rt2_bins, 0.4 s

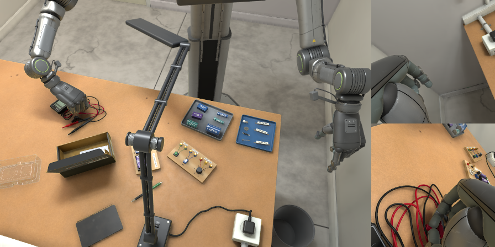R 352 -648 23, 14 -12 -98, 33 94 -7, 0, tips 19 42 127, 23 62 131, 8 54 74, -12 51 66, -26 50 60. L 727 256 195, 0 -1 -100, -100 3 0, 72, tips 18 7 148, 18 -112 149, 7 -52 88, -12 -47 79, -26 -46 71. Camera 1065 -216 960, -54 3 -84, 8 100 -1

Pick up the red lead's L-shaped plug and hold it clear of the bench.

0 127 133 179 142 146 128 255 128 128 128 129 127 127 128 128 128 128 128 128 128 128 128 121 107 126 115 125 108 149 128 117 128 128 139 120 128 128 128 128 128 128 128 128 128
